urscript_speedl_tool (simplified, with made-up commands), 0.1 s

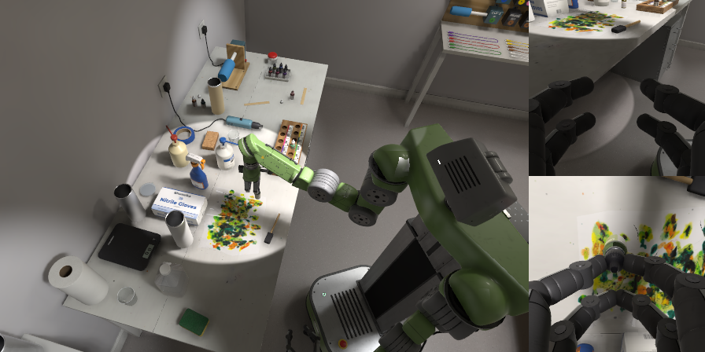R -37 1184 767, 3 99 -10, -13 -10 -99, 10, tips 18 -15 145, 18 12 145, -18 3 146, -18 -6 145. L 133 1266 210, -26 26 93, 96 0 27, 40, tips 19 27 147, 18 -28 147, -18 -28 147, -18 28 146. Base. Camera 1328, 1 82 58, 100 -1 0

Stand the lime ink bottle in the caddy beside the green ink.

right: speedl(in_tool([0.040, -0.240, -0.036, 0.08, -0.05, -0.37]), a=5)
right: rq_move(255)
right: set_thumb([0.000, 0.000, 0.000])
right: set_index([0.000, 0.000, 0.000])
right: set_middle([0.000, 0.000, 0.000])
right: set_ring([0.000, 0.000, 0.000])
left: speedl(in_tool([0.000, 0.000, 0.000, 0.00, 0.00, 0.00]), a=5)
left: rq_move(173)
left: set_thumb([0.000, 0.000, 0.000])
left: set_index([0.000, 0.000, 0.000])
left: set_middle([0.000, 0.000, 0.000])
left: set_ring([0.000, 0.000, 0.000])
set_base([0.000, 0.000, 0.00])
